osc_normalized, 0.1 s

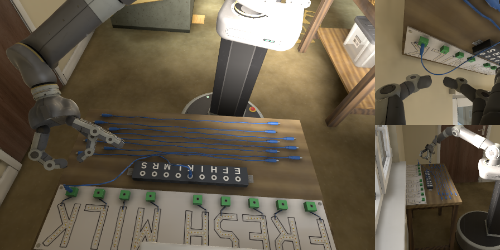R 766 -301 126, 57 54 -62, -70 72 -2, 23, tips 0 -24 158, 30 125 157, 0 22 160, -30 125 157. Base. Camera 892 53 645, -54 -19 -82, -35 94 2

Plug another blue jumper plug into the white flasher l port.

[-0.087, 0.156, 0.013, -0.004, 0.015, 0.066, 0.70, 0.000, 0.000, 0.000, 0.000, 0.000, 0.000, 0.000, 0.000, 0.000, 0.000, 0.000, 0.000, 0.000, 0.000, 0.000]
